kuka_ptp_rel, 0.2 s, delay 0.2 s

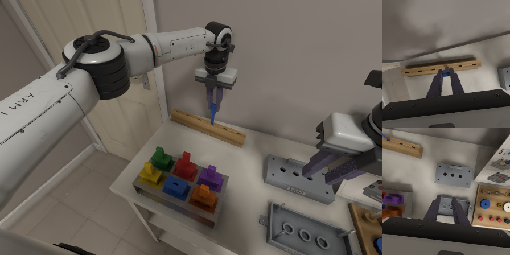R joints 117 51 -103 125 -82 86 -102, 404 -200 188, 20 -2 -98, -11 -99 0, 34. L joints 98 5 -101 41 -81 80 -156, 659 80 140, 17 -4 -98, -21 -98 0, 21. Torso joints 389. Base. Camera 150 24 503, 70 21 -69, 28 -96 0

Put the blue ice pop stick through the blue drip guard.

L: PTP_REL {A1 4.30, A2 6.88, A3 1.43, A4 14.51, A5 1.34, A6 2.44, A7 8.80}
L: GRIP(16.0)
